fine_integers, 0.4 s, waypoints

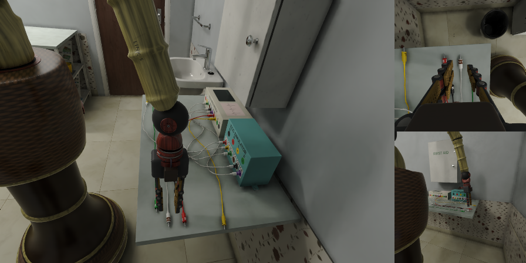R 357 -465 79, -4 -14 -99, -94 34 -1, 34. Base. Camera 207 -769 604, 46 66 -60, 86 -50 11
35707,-46463,7944,17357,-24779,1303,3367,0,0,0

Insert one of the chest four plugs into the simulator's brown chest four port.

35951,-45743,2136,17365,-24766,1294,1868,-2,0,0
